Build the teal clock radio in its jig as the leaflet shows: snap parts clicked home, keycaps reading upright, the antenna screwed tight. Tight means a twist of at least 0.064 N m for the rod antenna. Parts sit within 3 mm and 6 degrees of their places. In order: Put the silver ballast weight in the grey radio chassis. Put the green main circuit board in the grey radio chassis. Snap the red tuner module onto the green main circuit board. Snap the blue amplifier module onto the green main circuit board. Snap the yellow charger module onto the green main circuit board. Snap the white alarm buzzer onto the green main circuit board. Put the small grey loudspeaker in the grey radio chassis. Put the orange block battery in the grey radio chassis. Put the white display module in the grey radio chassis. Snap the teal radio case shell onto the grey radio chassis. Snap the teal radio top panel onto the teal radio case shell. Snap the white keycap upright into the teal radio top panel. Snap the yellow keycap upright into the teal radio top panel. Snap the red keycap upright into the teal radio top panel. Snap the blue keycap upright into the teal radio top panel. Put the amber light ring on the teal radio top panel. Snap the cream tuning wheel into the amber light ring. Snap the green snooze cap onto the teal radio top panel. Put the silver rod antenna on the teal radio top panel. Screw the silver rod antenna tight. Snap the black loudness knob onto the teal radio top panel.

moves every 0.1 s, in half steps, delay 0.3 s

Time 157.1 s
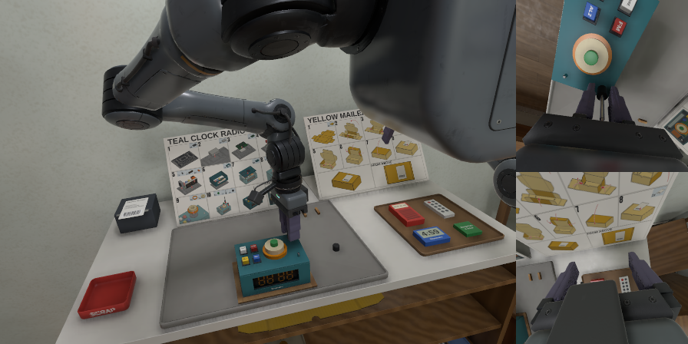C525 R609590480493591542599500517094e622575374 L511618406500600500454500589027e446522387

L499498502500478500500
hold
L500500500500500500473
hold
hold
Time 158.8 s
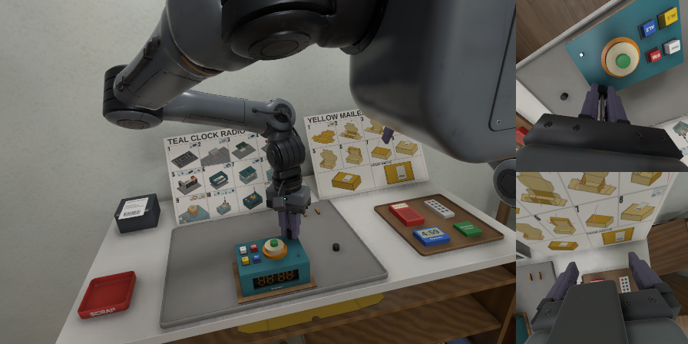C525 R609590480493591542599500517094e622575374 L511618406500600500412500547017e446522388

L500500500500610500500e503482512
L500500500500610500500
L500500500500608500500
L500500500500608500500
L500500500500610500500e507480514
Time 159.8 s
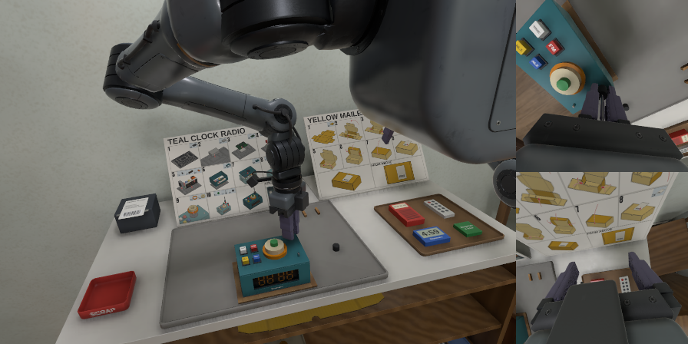C525 R609590480493591542599500517094e622576374 L512618406500600500566500575017e447514393

L502500501500608500500
L502500501500610500500
L502500501500610500500
L502500501500608500500e512476517
L502500501500608500500e506486510
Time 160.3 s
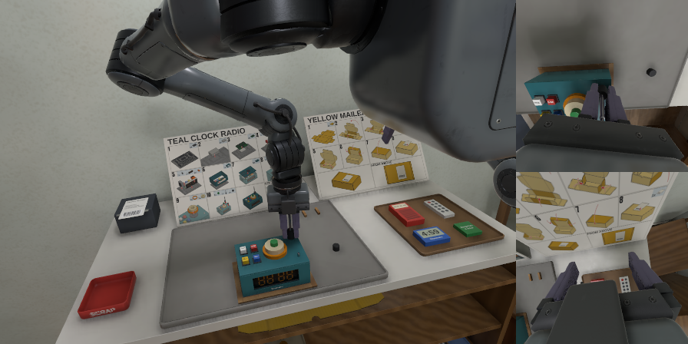C525 R609590480493591542599500517094e622575374 L511618406500600500598500482017e449509397

L502500501500610500500e501498503
L502500501500610500500
L502498501500608500500e498502499
L502498501501608498500
L502498501501608498500
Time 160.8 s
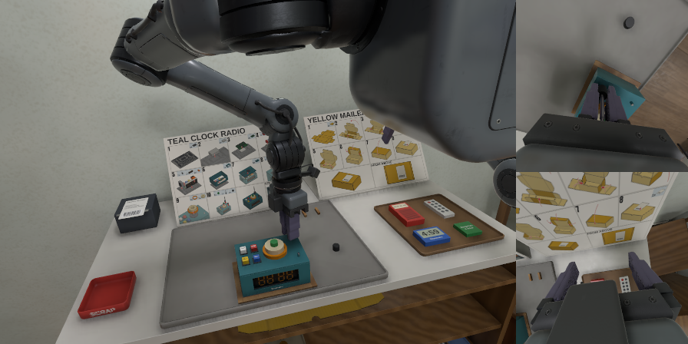C525 R609590480493591542599500517094e622575374 L511618406500600500535500406017e451505399

L502498501500602500510
L502498501500564500509
hold
hold
hold
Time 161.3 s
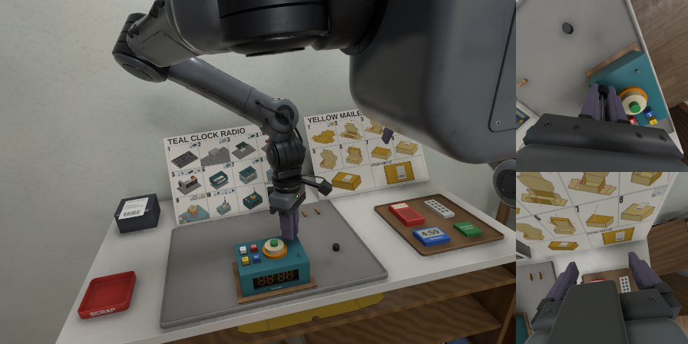C525 R609590480493591542599500517094e622576374 L511618406500600500439500421017e453503401

L498500499500500500500
L498502499500492500500
L500502500500454500500
L500500500500414500500
L498500499500394500500
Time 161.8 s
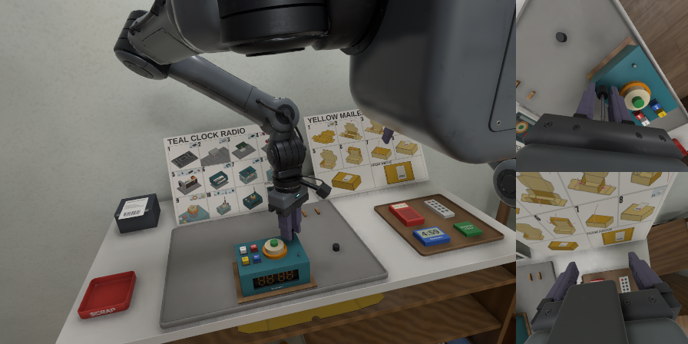C525 R609590480493591542599500517094e622576374 L512617406500600500431500427026e453502401

L500500500500390500500e492516489
L500500500500390500500
L500500500500392500500
L499500497500392500500
L502500501500390500500
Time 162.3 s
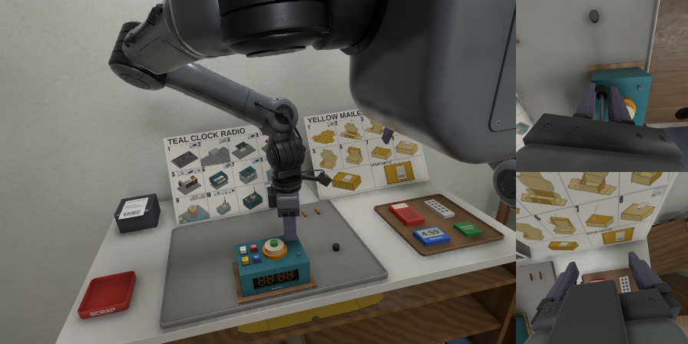C525 R609590480493591542599500517094e622575374 L512618406500600500500500400026e450507398

L502500501500390500500
L500500500500392500500e495514491
L500500500500392500500
L500500500500390500500
L500500500500390500500
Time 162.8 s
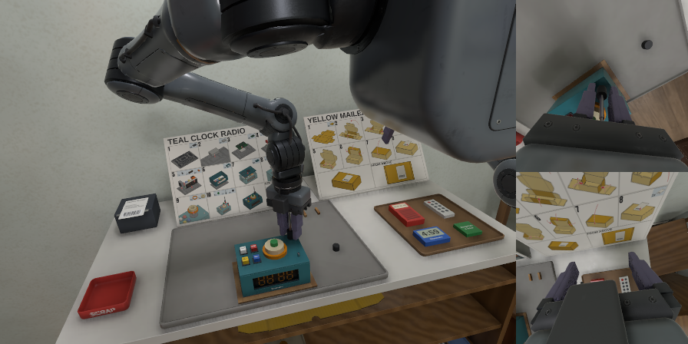C525 R609590480493591542599500517094e622575374 L512618406500600500586500450026e448513394

L500500500500390500500
L500500500500392500500e500514491
L500500500500392500500
L500502500500390500500
L500502500500390500500
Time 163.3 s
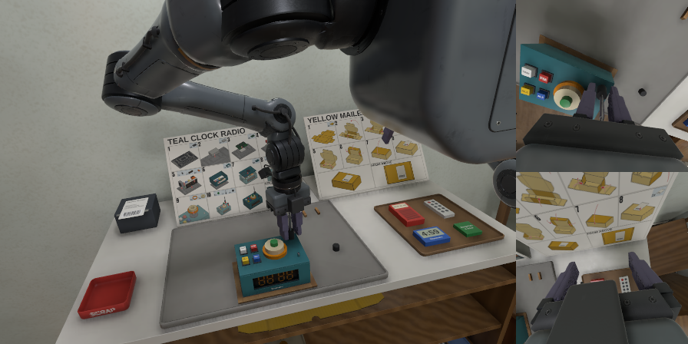C525 R609590480493591542599500517094e622576374 L512617406501600500587499549026e446518391

L500500500499392502500e500512496
L500500500500392500500
L500500500500390500500
L498500499498390499500e500500500
L500500500500390500500e503490508
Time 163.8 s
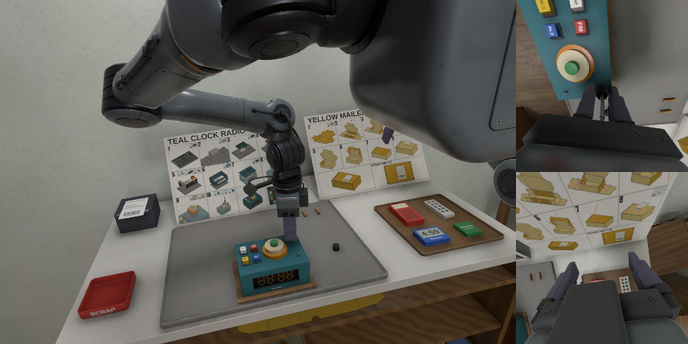C525 R609590480493591542599500517094e622575374 L512618406500600500503500600026e446522388

L501498503500398500500
L501500498500436500500
hold
L500500500500498500500
L499500502500500500474
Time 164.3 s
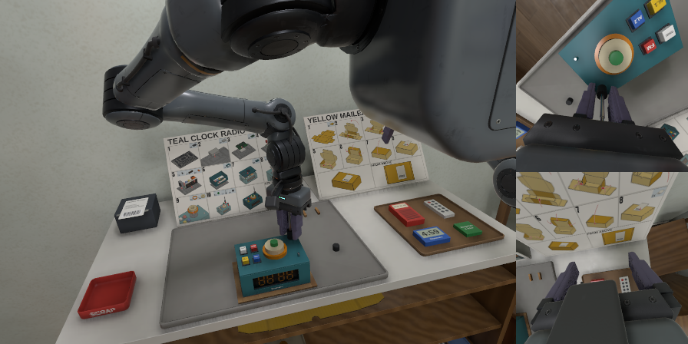C525 R609590480493591542599500517094e622575374 L512617406500600500416500555026e446523387

hold
L500500500
hold
hold
hold
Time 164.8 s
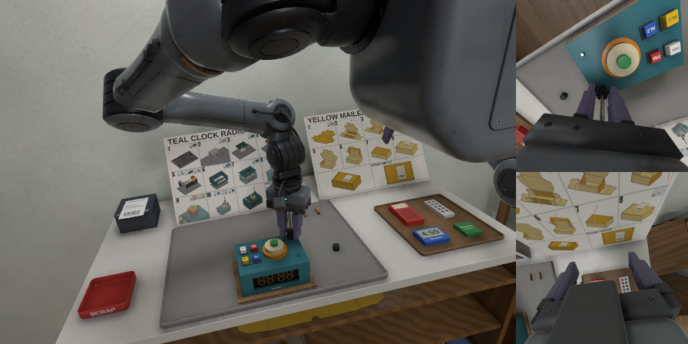C525 R609590480493591542599500517094e622575374 L511618406500600500411500546019e446523387

L500500500500546500500
L500500500500592500500e501484512
L500500500500608500500
L500500500500608500500
L500500500500610500500
L500500500500610500500e505480513
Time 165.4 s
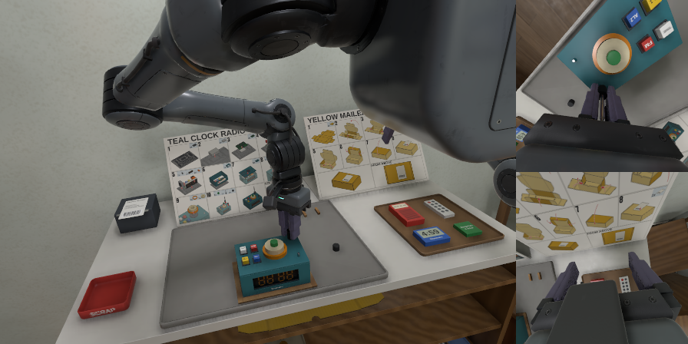C525 R609590480493591542599500517094e622576374 L511618406500600500432500573017e446522388

L500500500500608500500
L500500500500608500500
L500500500500610500500
L500500500500610500500e507480514
L500500500500608500500
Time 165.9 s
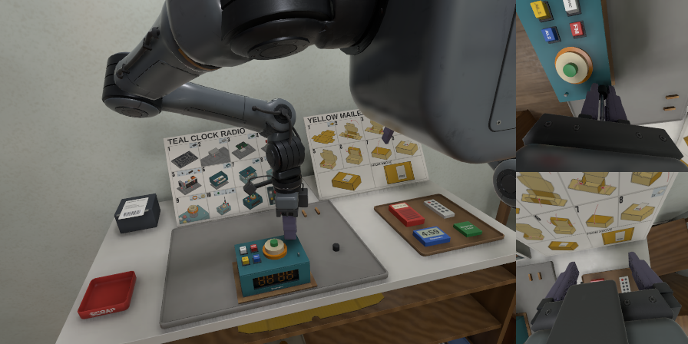C525 R609590480493591542599500517094e622576374 L511618406500600500528500596017e446517391

L500498500500610500500
L500498500500610500500
L500498500500610500500e508476515
L502498501500608500500
L502498501500608500500
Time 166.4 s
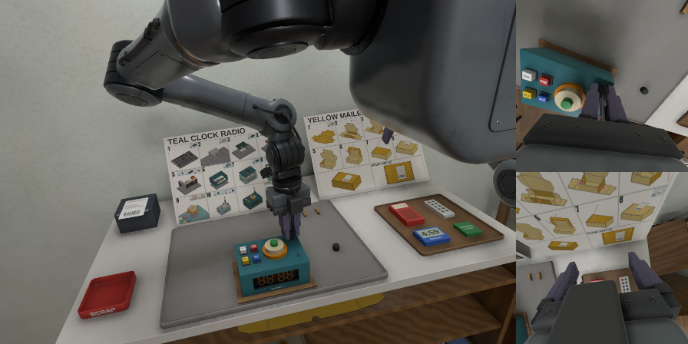C525 R609590480493591542599500517094e622576374 L511618406500600500597500524017e448513394

L500498500500610500500
L500498500500610500500e511478514
L500498500500608500500
L502498501500608500500e504490506
L502498501500610500500
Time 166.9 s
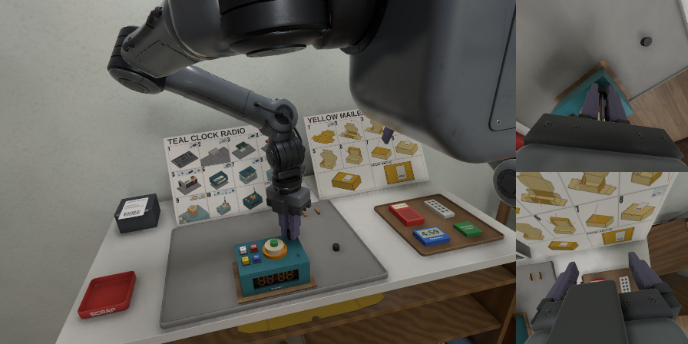C525 R609590480493591542599500517094e622575374 L511618406500600500570500429017e450508398

L500498500500610500500e498500499
L500498500500608500500e494506495
L500498500500602500510
L500498500500564500500
L500498500500522500500
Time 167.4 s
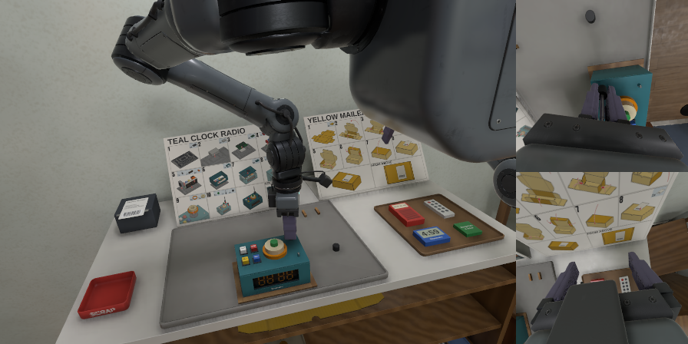C525 R609590480493591542599500517094e622575374 L511618406500600500474500403017e452505399

hold
hold
hold
L500500500500492500500
L500500500500454500500
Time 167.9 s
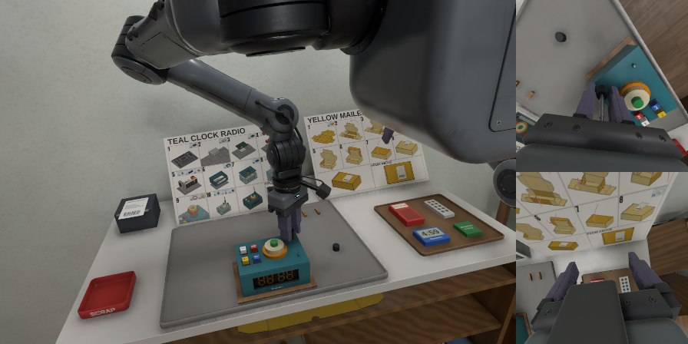C525 R609590480493591542599500517094e622576374 L512618406500600500432500427027e452504400

L500500500500412500500
L500502500500394500500
L500502500500390500500
L500500500500390500500e492514489
L500500500500390500500
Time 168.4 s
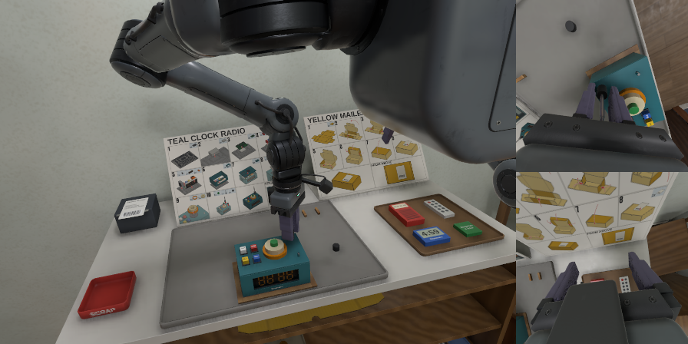C525 R609590480493591542599500517094e622576374 L512617406500600500460500408027e451507398

L500500500500392500500
L501500498500390500500
L500500500500390500500
L500500500500390500500
L500500500500392500500e495512491
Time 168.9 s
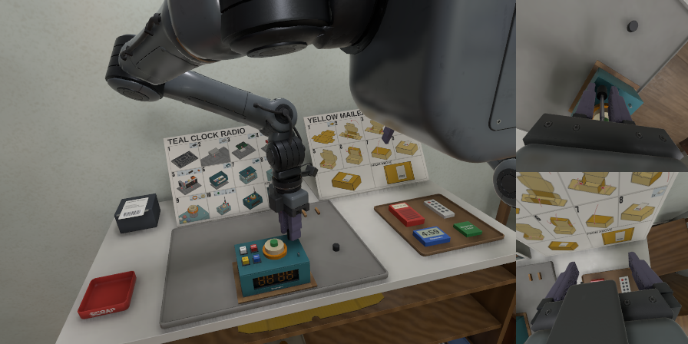C525 R609590480493591542599500517094e622575374 L512618406500600500559500419027e448512395

L500500500500392500500
L500500500500390500500
L500500500500390500500
L500500500500390500500
L500500500500390500500e501512494
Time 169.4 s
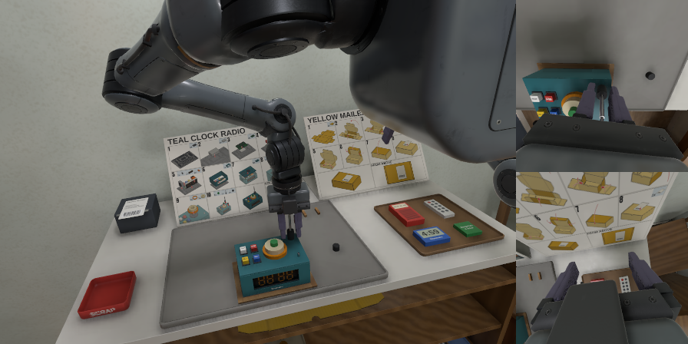C525 R609590480493591542599500517094e622575374 L512618406500600500599500510027e446517391

L500500500499392502500
L501500503500392500500
L500500500500390500500
L498500499500390500500e500506496
L500500500500390500500e502492505
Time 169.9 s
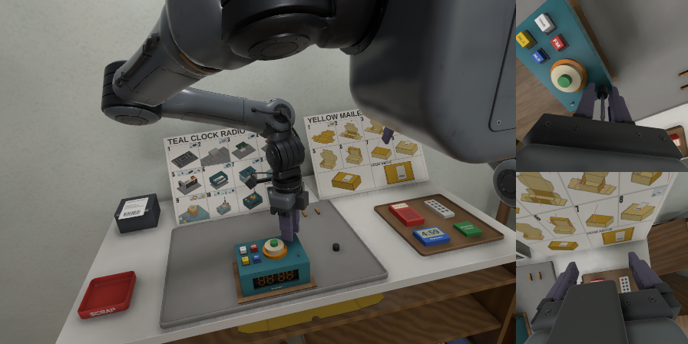C525 R609590480493591542599500517094e622576374 L512617406500600500541500591027e446521388

L500500500500390500500
L502500501500390500500e502504501
L501502498498398499500e503492508
L500500500500438500500
L499498502500478500500
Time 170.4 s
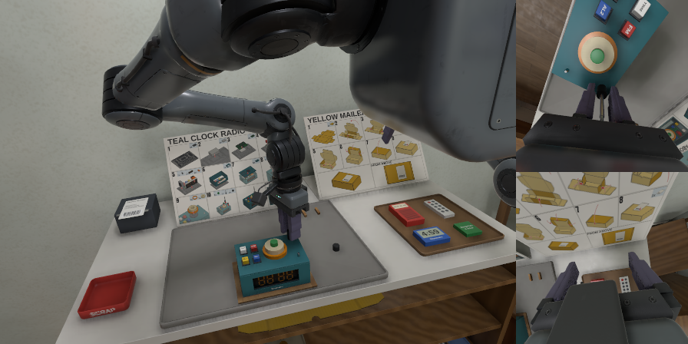C525 R609590480493591542599500517094e622575374 L511617406500600501442499582027e446523387

L500500500
L500500500500500500473
hold
hold
hold
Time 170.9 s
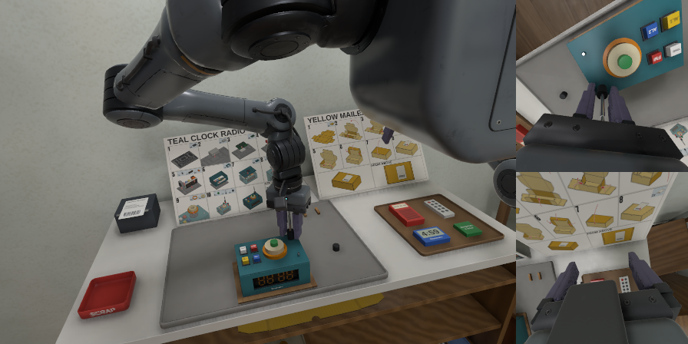C525 R609590480493591542599500517094e622575374 L512618406500600500410500544027e446522388

hold
hold
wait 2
L500500500500546500500
L500500500500592500500e502484510
L500500500500608500500
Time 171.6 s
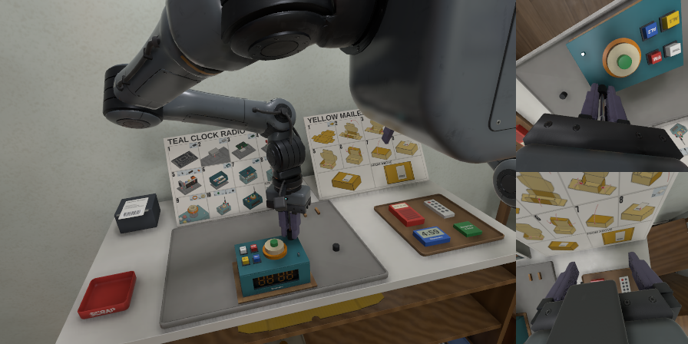C525 R609590480493591542599500517094e622575374 L512618406500600500410500544017e446522388

L500500500500610500500
L500500500500610500500
L500500500500610500500e505480513
L500500500500610500500
L500500500500610500500
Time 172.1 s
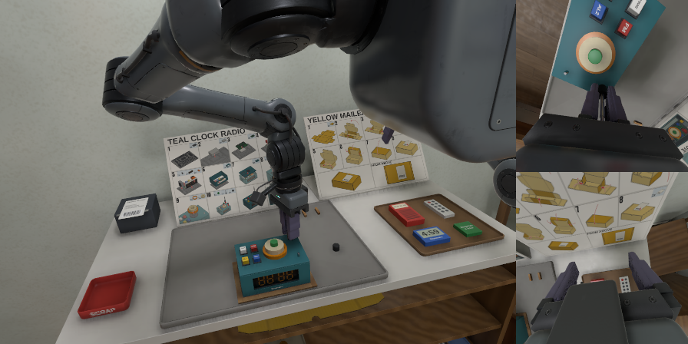C525 R609590480493591542599500517094e622575374 L512618406500600500466500594017e446519390

L500500500500610500500
L500500500500610500500e507480514
L500500500500608500500
L500500500500608500500
L500500500500610500500e510476516
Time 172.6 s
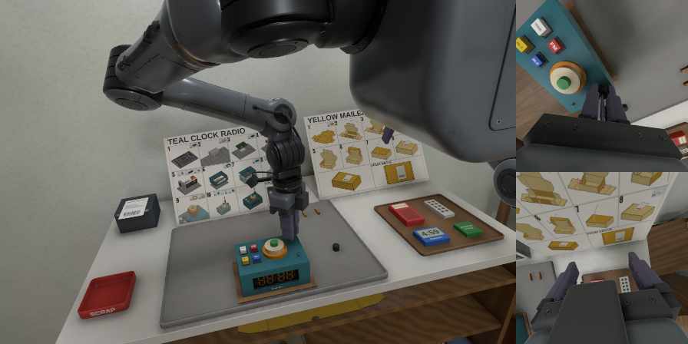C525 R609590480493591542599500517094e622575374 L512618406500600500564500577017e447515393

L502500501500610500500
L502500501500610500500
L502500501500610500500
L502500501500610500500
L502500501500610500500
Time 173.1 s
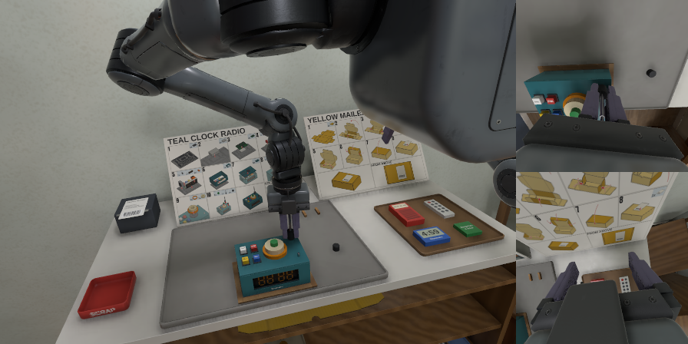C525 R609590480493591542599500517094e622575374 L511618406500600500599500484017e449509397

L500500500500612500500e501494503
L498500499500610500500
L498500499500610500500e497504496
L500500500500612500500
L500500500500612500500
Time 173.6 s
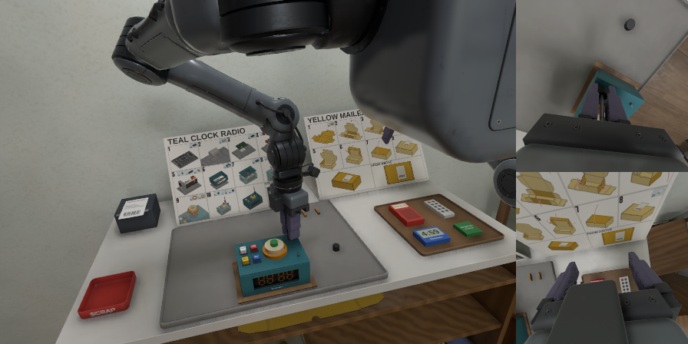C525 R609590480493591542599500517094e622575374 L512618406500600500536500407017e452505400

L500500500500604500500
L500500500500564500500
hold
hold
L500500500500502500500
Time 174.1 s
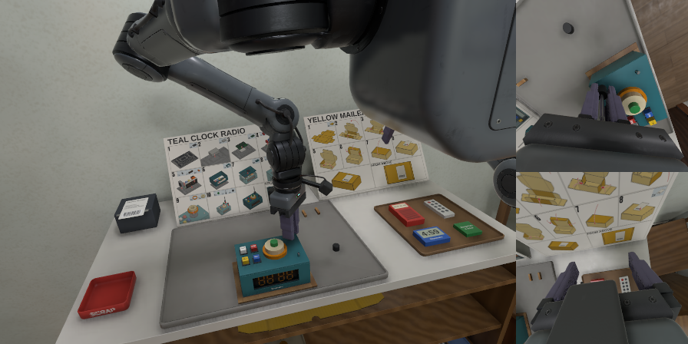C525 R609590480493591542599500517094e622575374 L512618406500600500440500420017e453503401

hold
hold
L500500500500502500510
hold
hold
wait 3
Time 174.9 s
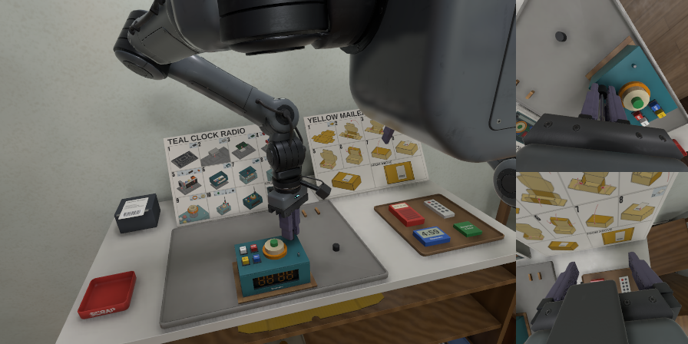C525 R609590480493591542599500517094e622575374 L512618406500600500432500427018e453502401

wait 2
L500468500500500500508
L500436500
L501412503500498500500
L506400501498494499500
L518406504499484502500
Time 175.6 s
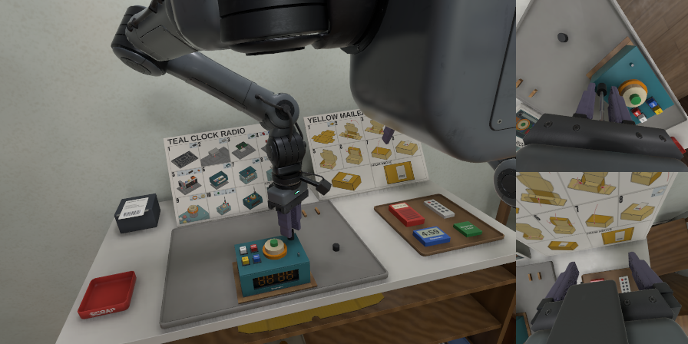C525 R609590480493591542599500517094e622575374 L512613406500600500432500427027e452501401

L531428506499472502500e522452515
L540468508498466499500
L543506507498464499500
L543534507500462500500
L544550510500462500500
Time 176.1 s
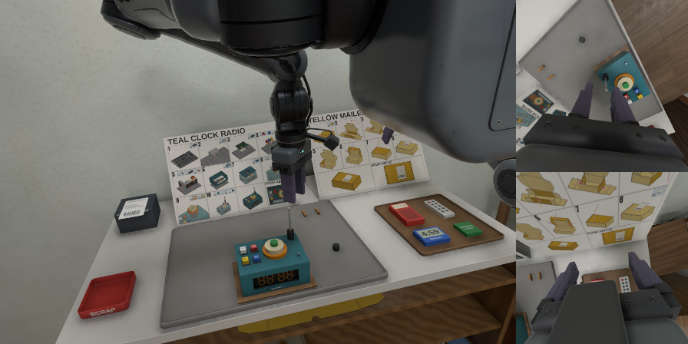C525 R609590480493591542599500517094e622575374 L516590407500600500444500417035e452486401

L544562510500462500500
L545570508500462500500
L543578507500462500500
L542584509502462501500
L540588508503464499500
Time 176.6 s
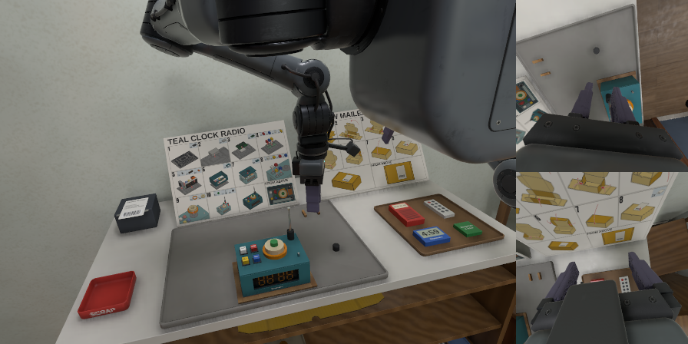C525 R609590480493591542599500517094e622576374 L528603410500600499477499403035e463495409

L539586507501466498500
L528570507500474500500
L518550504500484500500
L508528502503492499500
hold
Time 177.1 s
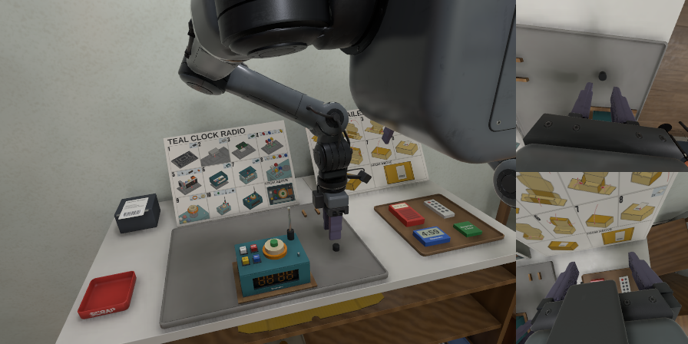C525 R609590480493591542599500517094e622576374 L539626412500600499511499401035e476514412

L500500500500500500500
hold
hold
L502512501
L504524502
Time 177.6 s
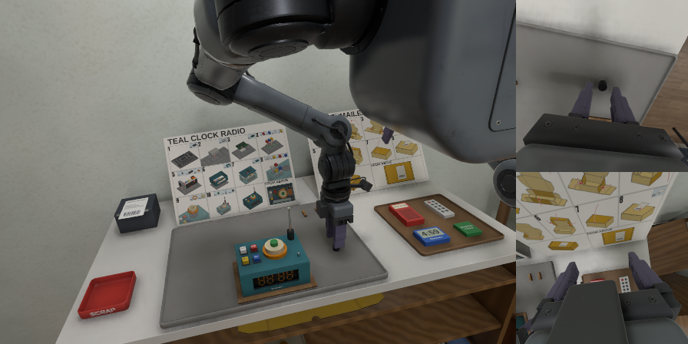C525 R609590480493591542599500517094e622576374 L541631413500600500516500401035e480520411

L504524500
L502516501
L500508500
hold
hold
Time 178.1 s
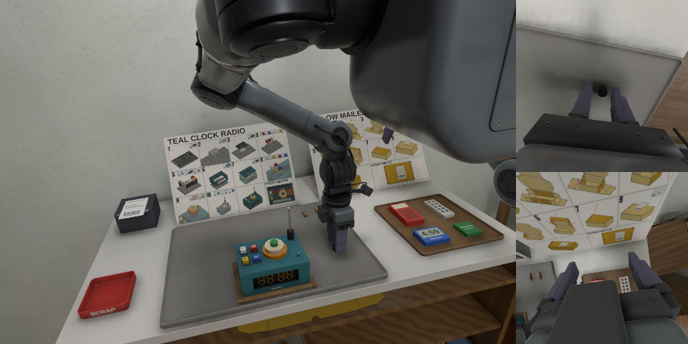C525 R609590480493591542599500517094e622576374 L542635413500600500516500401035e481522411

L500500500500500500465
hold
hold
hold
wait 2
L498484499500498500500e496484505
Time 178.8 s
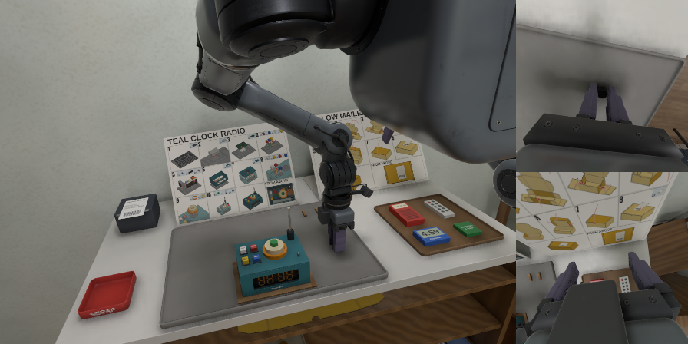C525 R609590480493591542599500517094e622576374 L542636413500600500516500401017e482523411

L495456497500496500500
L484432488500488500500
L470422475500476500500
L458430467500468500500
L454448462500464500500
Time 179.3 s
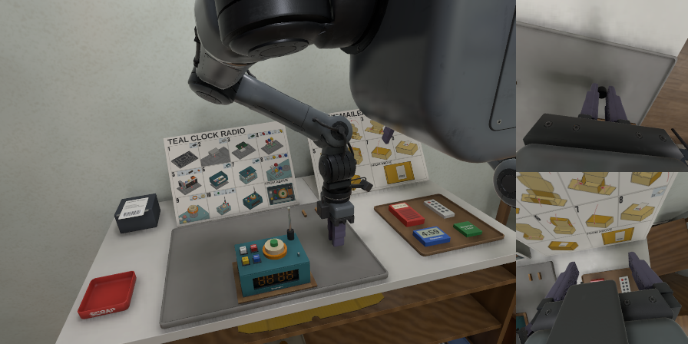C525 R609590480493591542599500517094e622575374 L541629412500600500519500402017e480520411

L455466461499462502500
L455478461499462502500
L454484462500462500500
L452490461498462499500
L455496461498462499500
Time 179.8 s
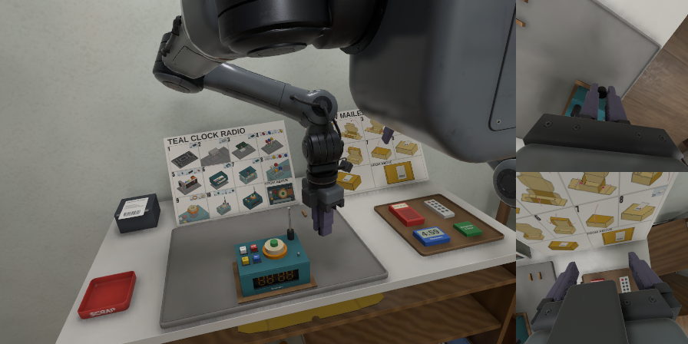C525 R609590480493591542599500517094e622575374 L530614402500600500549500413017e465512407

L456502461500464500500
L462506468500470500500e465498470
L472510475499478502500e476502480
L485508486500486500500e485506484
L493506492500494500500
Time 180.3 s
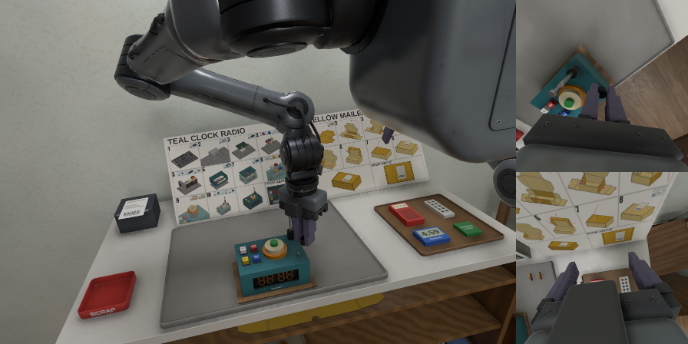C525 R609590480493591542599500517094e622575374 L517613392500600500576500435017e451512398

hold
hold
hold
L501502503
L501506503
L501510503
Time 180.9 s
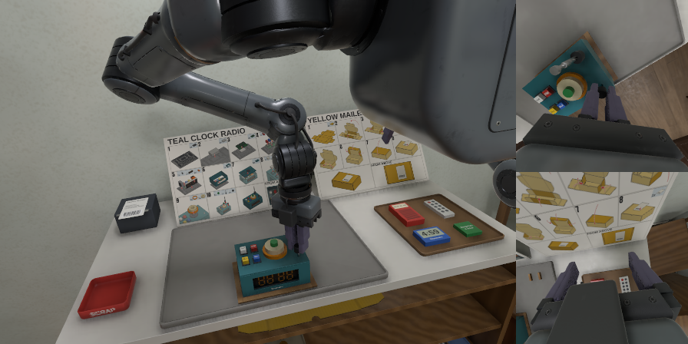C525 R609590480493591542599500517094e622576374 L514614389500600500581500442017e448512394

L500512500
L500512500
L500510500
L500510500
L500512500
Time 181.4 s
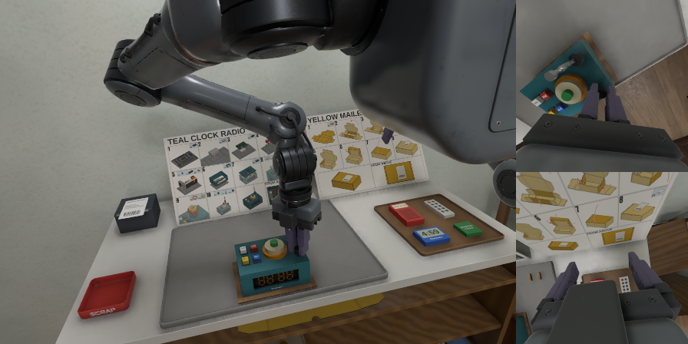C525 R609590480493591542599500517094e622576374 L514616390500600500581500442017e448513394

L500512500
L498512499
hold
L498512499
hold
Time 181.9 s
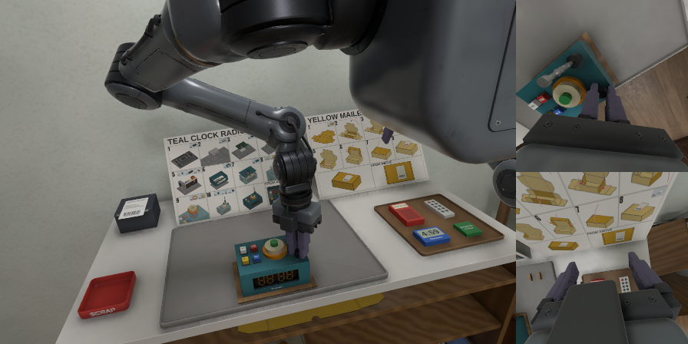C525 R609590480493591542599500517094e622576374 L514619390500600500581500442017e448515394

hold
L498508499
L498504499500500500510
L498504499500500500507
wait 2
L500496500
L499476497
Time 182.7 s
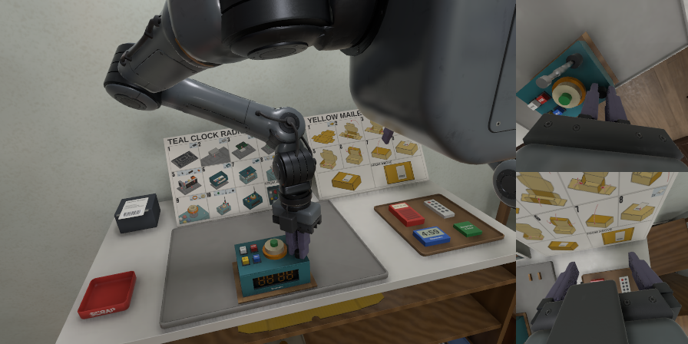C525 R609590480493591542599500517094e622576374 L514619390501600500581499442019e448515393

L495454493500500500526
L490432489
L486418487
L485416484
L487424485
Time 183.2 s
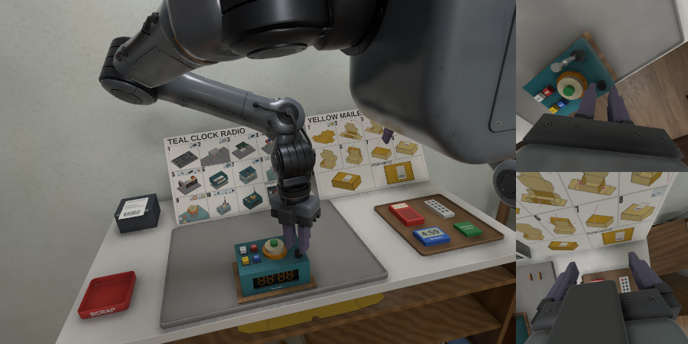C525 R609590480493591542599500517094e622576374 L513612389501600500581499442024e447512393

L491446487e481506475
L495472493e481558462
L497494496e489552472
Le500522491
hold
